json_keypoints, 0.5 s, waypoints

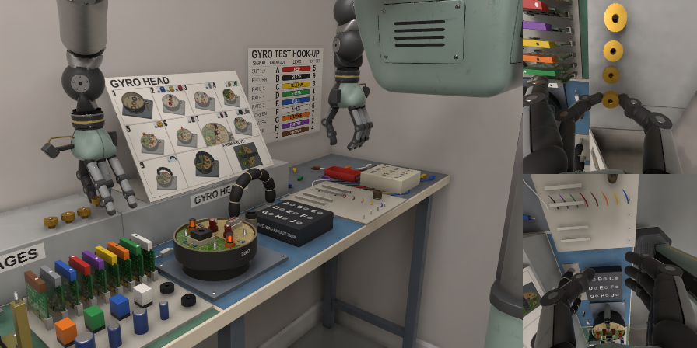R 378 -321 203, -1 0 -100, -100 4 1, 44, tips 0 -32 145, 23 30 147, 0 30 147, -23 30 147. L 653 211 134, 0 -1 -100, 100 -3 0, 20, tips 0 21 144, 23 -90 139, 0 -17 146, -23 -91 138. Base. Camera -135 651 427, 60 -75 -28, -78 -63 0
{"right": {"points": [378.6, -320.2, 322.7, 409.9, -321.9, 202.6, 345.9, -319.5, 202.9], "thumb": [0.0, -31.8, 145.1], "index": [23.0, 30.1, 146.6], "middle": [0.0, 29.8, 146.8], "ring": [-23.0, 30.2, 146.6]}, "left": {"points": [652.3, 212.2, 254.3, 672.7, 210.2, 134.4, 632.9, 211.5, 134.2], "thumb": [0.0, 20.6, 144.4], "index": [23.0, -90.0, 138.9], "middle": [0.0, -16.9, 146.2], "ring": [-23.0, -91.1, 138.3]}, "base": [0.0, 0.0, 0.000]}

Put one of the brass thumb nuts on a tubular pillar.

{"right": {"points": [378.2, -320.1, 322.8, 409.4, -321.9, 202.7, 345.8, -319.5, 203.0], "thumb": [0.0, -31.2, 144.9], "index": [23.0, 30.1, 146.7], "middle": [0.0, 30.7, 146.8]}, "left": {"points": [577.6, 170.2, 278.6, 589.5, 165.4, 158.6, 564.9, 171.4, 158.6], "thumb": [0.0, 12.0, 141.6], "index": [23.0, -81.1, 143.9], "middle": [0.0, -4.1, 141.3], "ring": [-23.0, -84.0, 142.6]}, "base": [-0.2, 0.1, 0.000]}
